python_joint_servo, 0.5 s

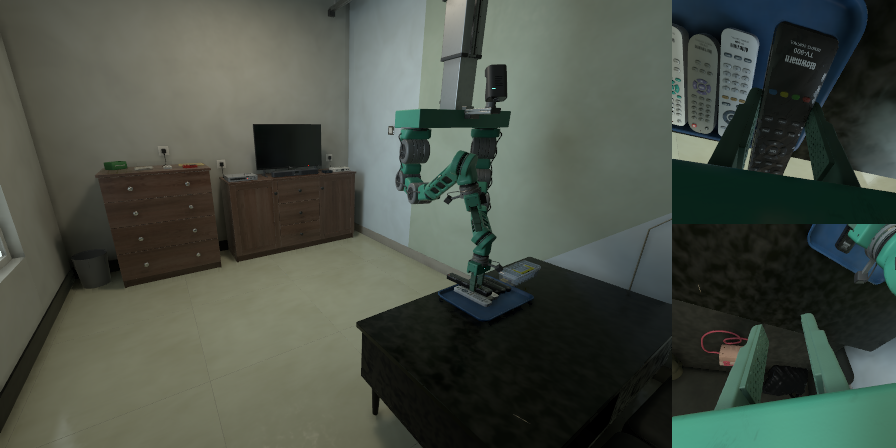R joints 17 -21 86 57 137 149 65, 476 -314 925, 22 22 -95, -71 71 0, 36. L joints -45 8 24 52 32 -103 -95, 363 -129 578, 0 0 -100, 14 -99 0, 44. Torso joints 183. Base. Camera 1189 -1225 1279, -86 41 -31, 43 90 0
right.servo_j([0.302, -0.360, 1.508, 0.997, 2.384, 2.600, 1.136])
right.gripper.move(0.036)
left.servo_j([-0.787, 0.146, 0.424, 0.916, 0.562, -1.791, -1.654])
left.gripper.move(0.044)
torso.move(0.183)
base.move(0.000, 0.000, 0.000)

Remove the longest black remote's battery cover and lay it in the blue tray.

right.servo_j([0.302, -0.359, 1.509, 0.994, 2.382, 2.603, 1.135])
left.servo_j([-0.779, 0.095, 0.513, 1.005, 0.411, -1.932, -1.541])
left.gripper.move(0.020)
